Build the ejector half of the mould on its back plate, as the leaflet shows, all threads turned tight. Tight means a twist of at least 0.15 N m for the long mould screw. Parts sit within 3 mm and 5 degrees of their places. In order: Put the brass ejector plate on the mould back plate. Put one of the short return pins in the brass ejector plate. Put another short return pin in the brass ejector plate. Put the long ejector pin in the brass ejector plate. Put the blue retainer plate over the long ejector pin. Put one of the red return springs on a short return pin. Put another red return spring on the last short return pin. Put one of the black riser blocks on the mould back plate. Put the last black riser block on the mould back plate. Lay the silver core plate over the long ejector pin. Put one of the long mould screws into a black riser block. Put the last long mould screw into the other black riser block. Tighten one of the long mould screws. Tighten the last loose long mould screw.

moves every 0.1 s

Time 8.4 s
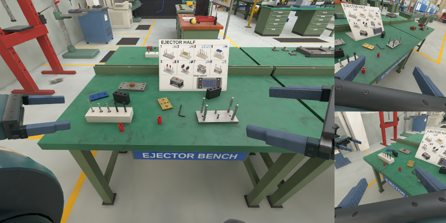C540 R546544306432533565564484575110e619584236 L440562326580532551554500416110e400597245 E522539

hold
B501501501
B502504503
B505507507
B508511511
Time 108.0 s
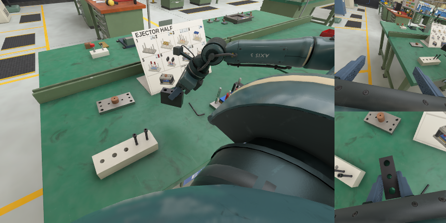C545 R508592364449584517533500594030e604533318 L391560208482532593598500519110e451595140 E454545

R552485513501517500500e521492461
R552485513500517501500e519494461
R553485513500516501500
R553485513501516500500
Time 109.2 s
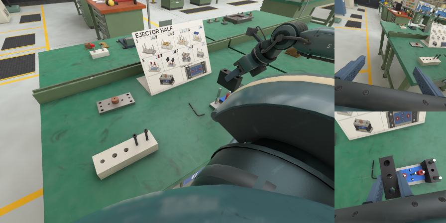C545 R564582378469585544582500557030e616528286 L391560208482532593598500519110e451596140 E454545

R501508499
hold
R499498499
hold
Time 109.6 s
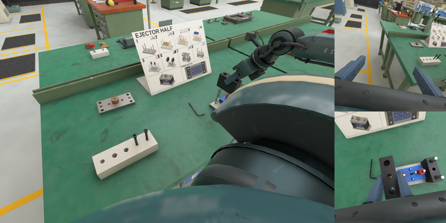C545 R565585378470585544582500557030e616528287 L391560208482532593598500519110e451596140 E454545

hold
R500497499501500501500
hold
R500498499
R501500499501500500500
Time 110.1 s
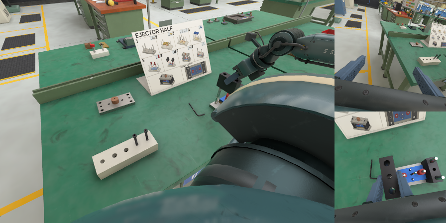C545 R565586378469584544582500557030e616528287 L391560208482532593598500519110e451596140 E454545

R501502500
R501503500
R500503500
R500504499
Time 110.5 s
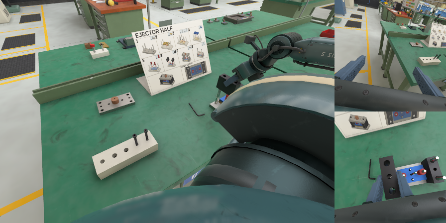C545 R565588379469584544582500557030e616528287 L391560208482532593598500519110e451596140 E454545

R500508498501500501500
R500515499
R500520499
R500523499e499504506
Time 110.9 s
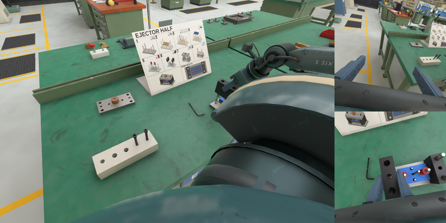C545 R565596379469584545582500557030e615529289 L391560208482532593598500519110e451596140 E454545

R500524498e499505506
R500522499e499505507
R500518499e499504506
R501514499e499503505
